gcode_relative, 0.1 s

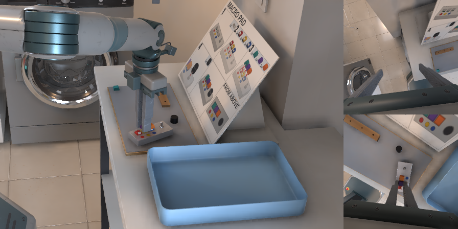R 631 -216 52, 0 0 -100, 50 -87 0, 17. L 690 311 231, 0 0 -100, 0 -100 0, 128. Camera 539 -1495 868, 11 85 -52, 99 -10 5

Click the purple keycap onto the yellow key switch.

T1 G91 G1 X0.0 Y-0.2 Z-2.9 A0.0 B0.0 C0.0 S10.0
